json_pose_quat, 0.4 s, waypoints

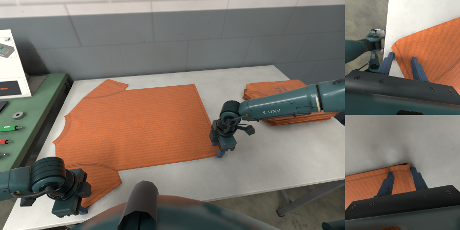R 430 -243 814, 1 1 -100, -100 0 -1, 44. L 307 239 814, 1 0 -100, 100 -1 1, 44. Base. Head -9 46. Camera 108 -12 1375, 69 -10 -72, -15 -99 0
{"right": {"position": [0.430, -0.243, 0.814], "rotation": [0.005, -0.707, 0.707, 0.000], "gripper": 0.044}, "left": {"position": [0.307, 0.239, 0.814], "rotation": [0.005, 0.710, 0.704, 0.002], "gripper": 0.044}, "base": [0.000, 0.000, 0.000], "head": [-0.150, 0.800]}

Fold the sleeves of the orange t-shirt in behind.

{"right": {"position": [0.429, -0.243, 0.812], "rotation": [0.001, -0.707, 0.708, 0.002], "gripper": 0.038}, "left": {"position": [0.306, 0.240, 0.812], "rotation": [0.000, 0.710, 0.704, -0.002], "gripper": 0.037}, "base": [-0.001, 0.000, 0.000], "head": [-0.148, 0.802]}
